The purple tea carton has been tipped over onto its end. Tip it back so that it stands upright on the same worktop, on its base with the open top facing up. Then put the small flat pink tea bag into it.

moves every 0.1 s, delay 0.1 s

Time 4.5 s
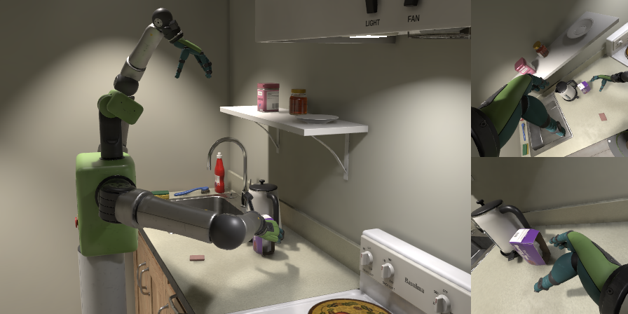C511 R527658689473562574594500534096t515491624i521603625m504603625r487604622l472602603e498611563 L465516713500600501405500469096t515512623i521394624m504394625r487393622l472396602e396526748

R493515518t500506500m500495500
R495512515t500502500i500499500m500499500r500496500l500498501
R496509511t500501500i500499500m500497500l500496502
R497505506
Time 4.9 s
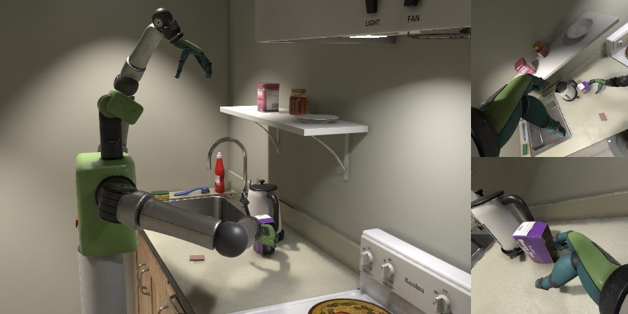C511 R524665696474562574594500533087t515497624i521598625m504599625r488598622l472600604e499619570 L465516713500600501405500469096t515512623i521394624m504394625r487393622l472396602e396526748

R499502502
hold
Rt500504500i500497500m500497500r500497500l500501500
Rt500510500i500491500m500492500r500492500l501497502
Rt500514500i500488500m500488500r500488500l501492503
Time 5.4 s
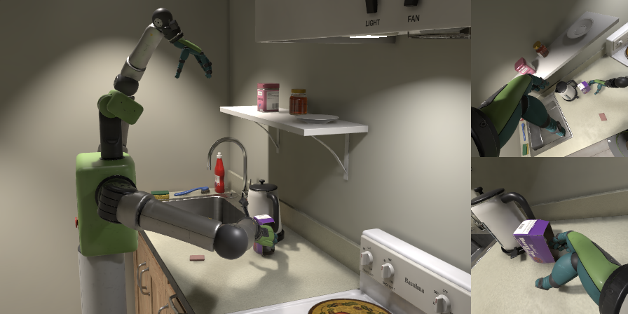C511 R524666697474562574594500533083t515498624i521596625m504596625r488597622l472598606e499621571 L465516713500600501405500469096t515512623i521394624m504394625r487393622l472396602e396526748

Rt500513500i500488500m500488500r500488500l501490504
Rt500505500i500494500m500489500r500489500l500492502
Rt500504500i500495500m500495500r500495500l500493501
Rt499500500i500499500m499500500r500496500l500494500
